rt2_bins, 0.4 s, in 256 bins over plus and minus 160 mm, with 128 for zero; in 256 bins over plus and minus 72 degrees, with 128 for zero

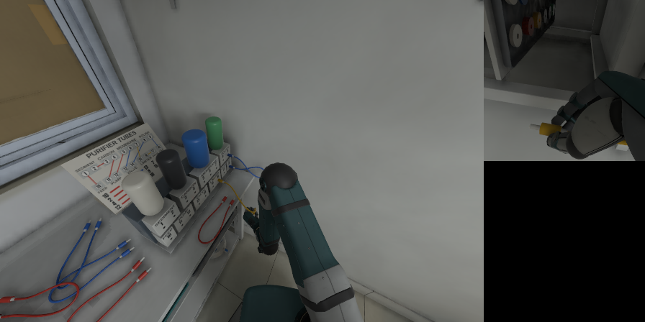R 495 222 606, 82 -12 -56, 28 94 20, 7, tips 14 34 125, 21 57 126, 4 55 125. Base. Camera 23 190 1397, 73 15 -66, 20 -98 0

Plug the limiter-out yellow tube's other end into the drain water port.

0 116 126 202 136 166 113 255 128 128 128 128 127 128 128 127 128 128 128 128
